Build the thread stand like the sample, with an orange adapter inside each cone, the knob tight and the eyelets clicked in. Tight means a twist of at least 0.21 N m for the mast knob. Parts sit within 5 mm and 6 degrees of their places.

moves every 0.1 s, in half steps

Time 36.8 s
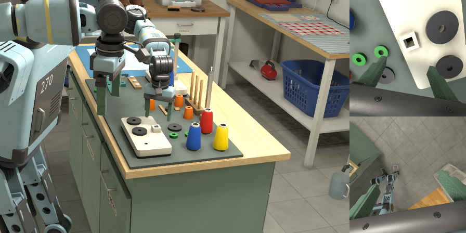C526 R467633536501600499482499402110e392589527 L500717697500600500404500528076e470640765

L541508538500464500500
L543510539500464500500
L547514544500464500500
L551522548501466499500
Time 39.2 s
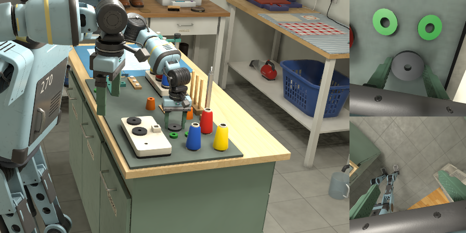C526 R467633536501600499482499402110e392589527 L518734713500600500401500484057e469649765

L500484497e501486499
L497464492
L489442475500494500500
L476432456501488501500
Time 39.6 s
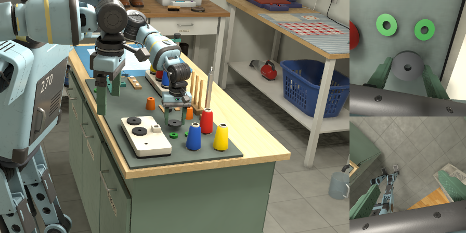C526 R467632536501600499482499402110e392589527 L518729712501600499401501484057e469645765

L469432438500484500500
L464440425500480500500
L460450421500474500500
L459456417499470501500e525476463
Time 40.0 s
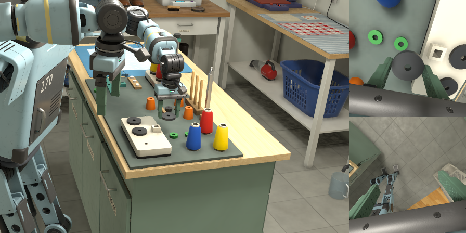C526 R467633536501600499482499402110e392589527 L510715698501600500404501470057e472640761

L456462417499468501500
L457462415500468500500
L459462414500472500500
L459466417500476500500
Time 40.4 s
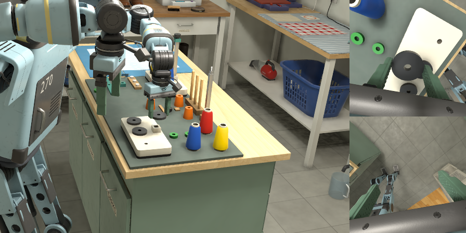C526 R467632536501600499482499402110e392589527 L499706678501600500415500447057e478636750

L460470421499480501500
L464476431499486501500
L474486449500492500500e512486456
L483494466500496500500
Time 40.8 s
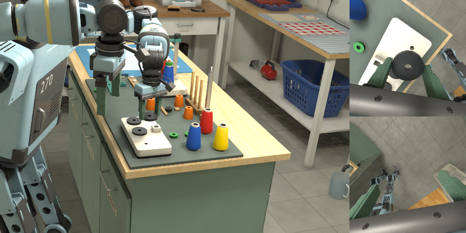C526 R467633536501600499482499402110e392589527 L491701663500600500421500438057e482633739

L493498484
hold
hold
hold
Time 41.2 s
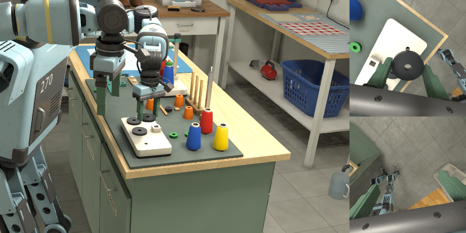C526 R467633536501600499482499402110e392589527 L490701661500600500422500438057e483633737

L500520500
L500542500
L500566500
L500578500
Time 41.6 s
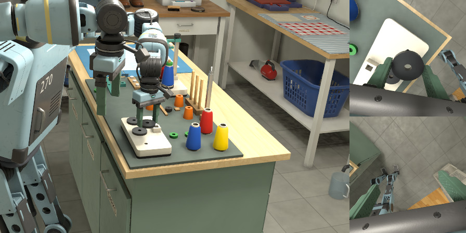C526 R467633536501600499482499402110e392589527 L491707661500600500422500438057e483638736

L500582500
L500574500
L500552500
L500532500500500500516e503510494
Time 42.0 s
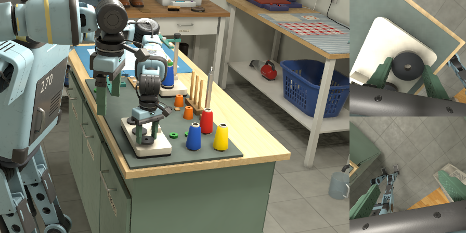C526 R467633536501600499482499402110e392589527 L491724661500600500422500438057e483646734

L500514500
hold
hold
hold
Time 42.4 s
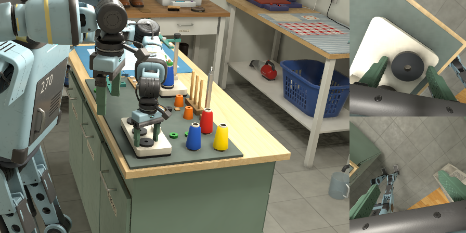C526 R467632536501600499482499402110e392589527 L491726661500600500422500438073e484646734

hold
L500482503
L501466510500498500500
L510460538500492500500
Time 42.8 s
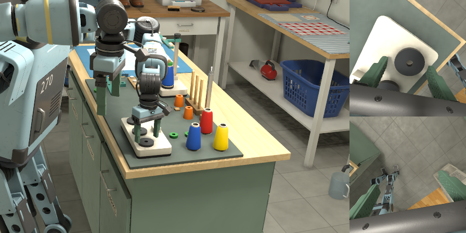C526 R467633536501600499482499402110e392589527 L491721663500600500423500437073e484644735

L522464569500486500500
L529472593500482500500
L530482603500478500481
L529490604500472500500e458488582
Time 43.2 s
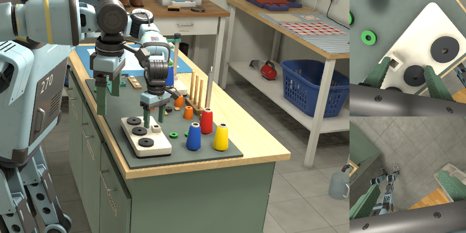C526 R467633536501600499482499402110e392589527 L497716683500600499433500426057e477641752

L529492602500466500500e455490574
L529494596500464500500e455494565
L526498590501464501500
L523500585501464501500
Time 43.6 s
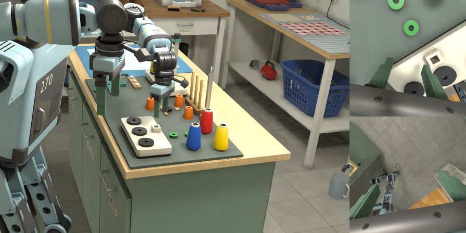C526 R467633536501600499482499402110e392589527 L503715704500600499456499410054e468639767

L523498579501464499500
L522498575501462499500
L520500573500462500500
L520502573500464500500
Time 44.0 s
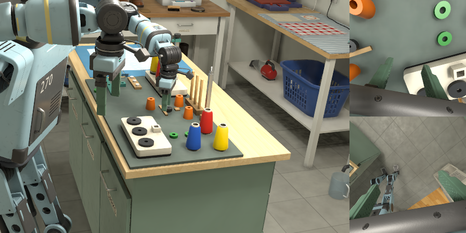C526 R467633536501600499482499402110e392589527 L508715720500600499482499402054e460640776

L523500576501464501500
L524500578501462501500e476496521
L526500582501462499500e475496520
L526502590501464499500e475500520
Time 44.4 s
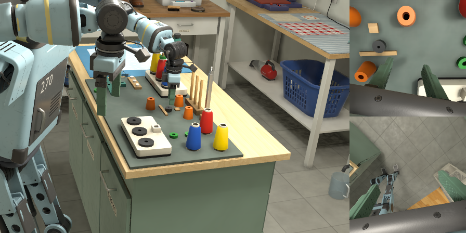C526 R467633536501600499482499402110e392589527 L514715737500600500510500401054e455640781

L527500597500466500500
L527504603500468500500
L532502602500472500500
L529504599500476500500
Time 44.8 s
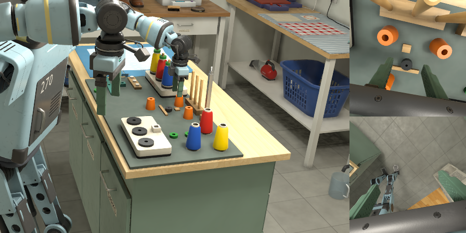C526 R467632536501600499482499402110e392589527 L521715759500600499533499406054e450641784

L525508589501482499500
L517508565501488499500
L512508537500494500500
L507504516
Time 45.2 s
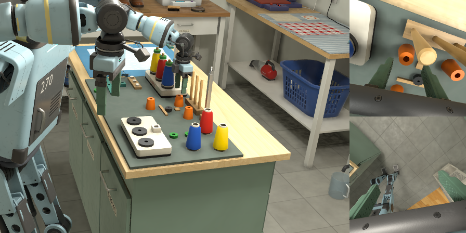C526 R467633536501600499482499402110e392589527 L524717771500600499540499408054e451642784

hold
L500500500
hold
L500502500
L499512501
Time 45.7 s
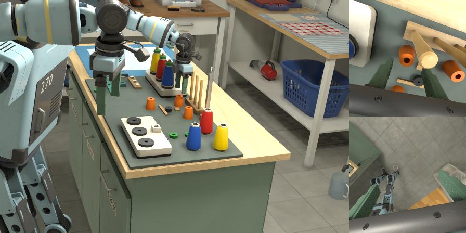C526 R467633536501600499482499402110e392589527 L524717771500600499540499408054e451643784

L497524500
L497538500
L497544500
L497536500e508504494
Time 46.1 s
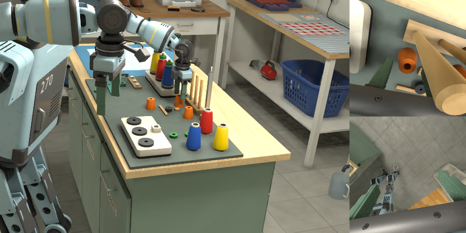C526 R467633536501600499482499402110e392589527 L524726771500600499540499408054e452645783

L500522500501498499460
L500508500501498499460
L499506501500500500460
L500502500500500500461
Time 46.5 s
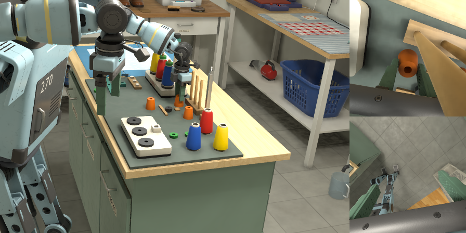C526 R467633536501600499482499402110e392589527 L524727772501600499541499409034e452645782

hold
hold
hold
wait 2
L497484494
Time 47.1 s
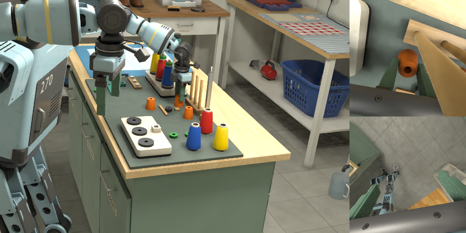C526 R467633536501600499482499402110e392589527 L524727772501600500541500409034e452645782

L490464484500502500500
L473450459500504500500
L456446437500504500500
L447452423499506501500
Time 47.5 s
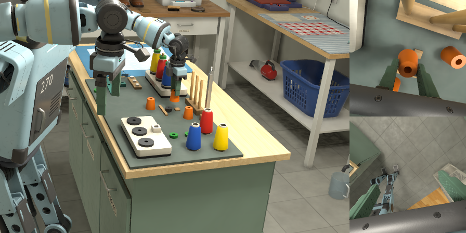C526 R467632536501600499482499402110e392589527 L517717761501600500538500408034e447642786

L443460415499508501500
L443466413499510501500
L443468413500512500500
L440470413500514500500
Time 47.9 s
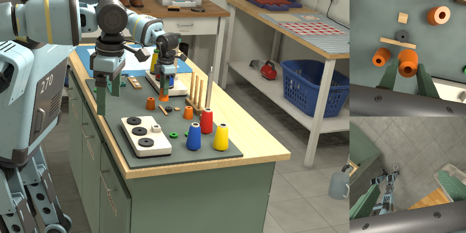C526 R467633536501600499482499402110e392589527 L505710745501600500532500405034e443640789

L440472413499514501500e506486497
L442472411499514501500
L442472411499512501500
L442474411500510500500
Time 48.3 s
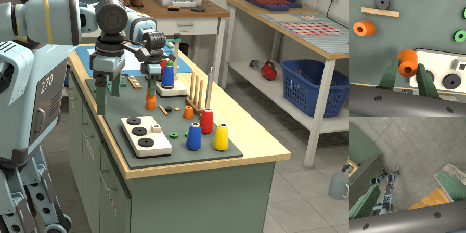C526 R467633536501600499482499402110e392589527 L490703724501600500521500402034e445638787

L443476413500510500500
L444480417499508501500
L450484425499506501500
L463490444
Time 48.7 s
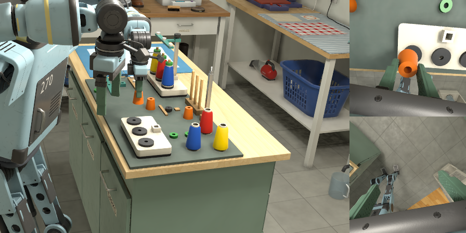C526 R467633536501600499482499402110e392589527 L479699707501600500516500401034e454636781

L476498465
L490500484
L497500494
L500500500
hold
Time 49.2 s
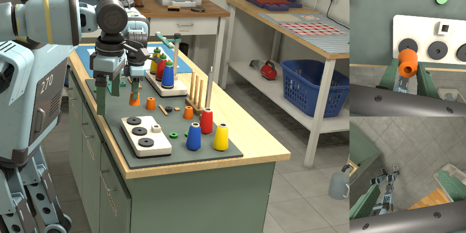C526 R467633536501600499482499402110e392589527 L476699704501600500516500401034e457636778

L500502500
L500512500e501496499
L500526500
L503546500
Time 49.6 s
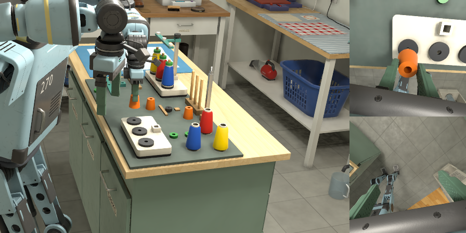C526 R467633536501600499482499402110e392589527 L476703704501600500516499401034e457636778

L503562500
L500560500
L500550500
L500534500
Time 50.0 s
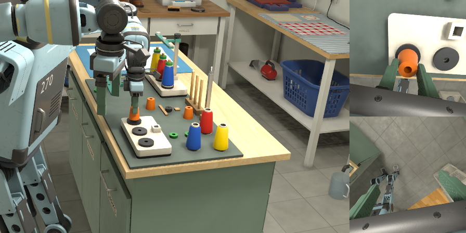C526 R467633536501600499482499402110e392589527 L477715704501600500516500401034e459641777

L500520500500500500517
L500508500
hold
hold
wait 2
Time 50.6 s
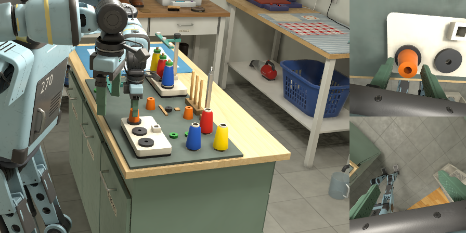C526 R467633536501600499482499402110e392589527 L477717704501600500516499401051e459642777

L500484500
L500466503
L504456516500502500500
L510458532500504500500
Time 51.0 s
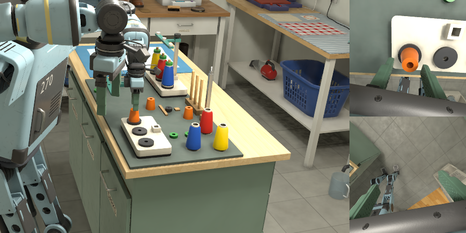C526 R467633536501600499482499402110e392589527 L477711705501600500515500401051e457640778

L517472562500506500500e448486538
L523490585500508500503
L525504595500512500500
L526512596501516501500
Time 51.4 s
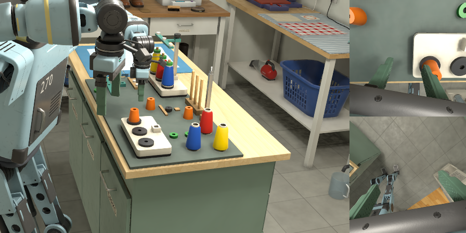C526 R467633536501600499482499402110e392589527 L482708724501600499507499400054e444639788

L527516595501518501500
L527518595500518500500
L525520595500516500500
L525522592501514501500
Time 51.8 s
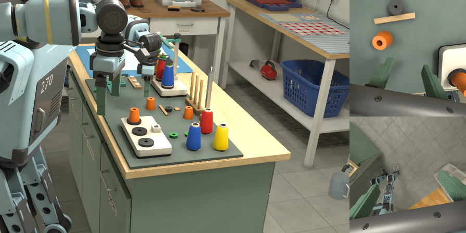C526 R467633536501600499482499402110e392589527 L489712744500600499495499400054e432642793

L523524585503512500500
L520524573501508499500
L514518551
L507514530500502500500
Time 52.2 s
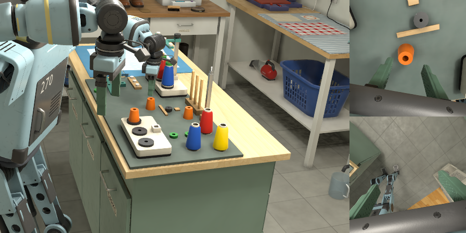C526 R467633536501600499482499402110e392589527 L493716758500600499490499400054e428643795

L504508513
hold
hold
hold
L499512499
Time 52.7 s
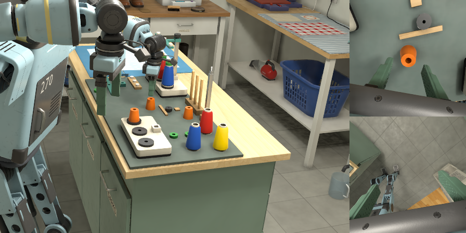C526 R467633536501600499482499402110e392589527 L493717759500600499490499401054e428643795

L497526497
L497538497
L499544499
L500536500
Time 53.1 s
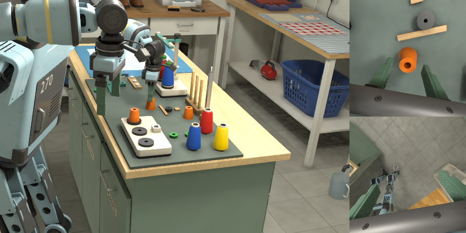C526 R467633536501600499482499402110e392589527 L492725758500600500490499401054e429644794

L500522500500500500460
L500510500500500500460
L500504500500500500460
L500502500500500500464
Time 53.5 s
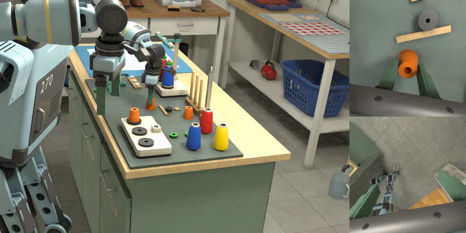C526 R467633536501600499482499402110e392589527 L493728758500600499490499401034e430644794

hold
hold
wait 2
L500486492
L498470479
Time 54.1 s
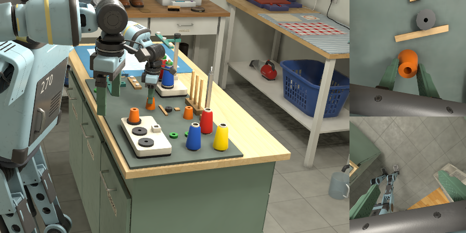C526 R467633536501600499482499402110e392589527 L493726757500600499490499401034e430644794

L495454451
L491448424
L491448410e535484487
L492452405
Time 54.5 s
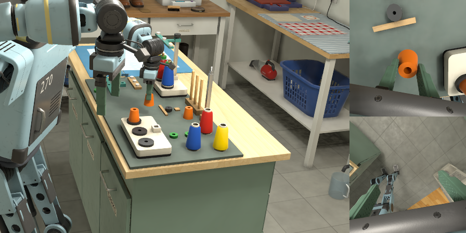C526 R467633536501600499482499402110e392589527 L491716743500600500490500401034e434642793

L494454404
L490460402
L491458401
L491458401e566476459
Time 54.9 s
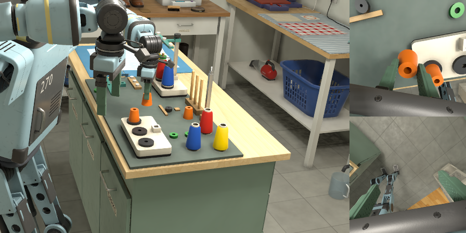C526 R467633536501600499482499402110e392589527 L488707722500600500490500401034e447639786

L491460401e568472452
L491462401e568474446
L490466400e568476437
L490472400e567480429
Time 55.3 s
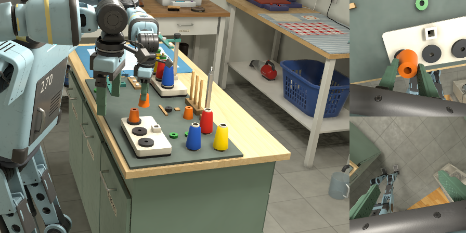C526 R467633536500600499482499402110e392589527 L485698698499600500490500401034e462633773

L491482404499500499500e560482428
L491496415
L495510445
L498518473
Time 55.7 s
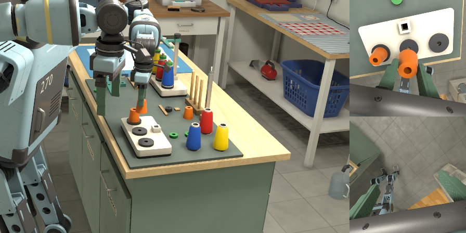C526 R467633535501600499482499402110e392589527 L484698683500600500490500401034e473631759

L500516492
hold
hold
hold
L499512501
